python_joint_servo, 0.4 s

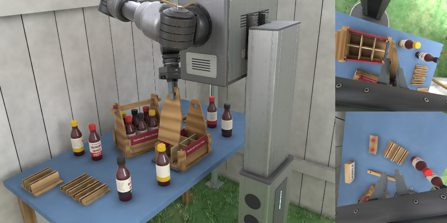R joints 102 44 -120 105 -67 3 26, 501 -341 282, 0 0 -100, -84 -55 0, 18. L joints 102 -9 -111 122 -67 19 38, 275 49 302, -25 26 -93, 2 96 26, 8. Torso joints 925. Base. Camera -541 1003 741, 62 -69 -37, -76 -65 -5
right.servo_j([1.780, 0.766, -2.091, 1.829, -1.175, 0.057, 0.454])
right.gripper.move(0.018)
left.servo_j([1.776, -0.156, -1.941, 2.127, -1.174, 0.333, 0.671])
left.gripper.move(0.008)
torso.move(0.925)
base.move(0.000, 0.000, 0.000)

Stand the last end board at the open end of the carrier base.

right.servo_j([1.780, 0.768, -2.091, 1.830, -1.175, 0.056, 0.454])
left.servo_j([1.763, -0.165, -1.941, 2.119, -1.171, 0.324, 0.690])
left.gripper.move(0.000)
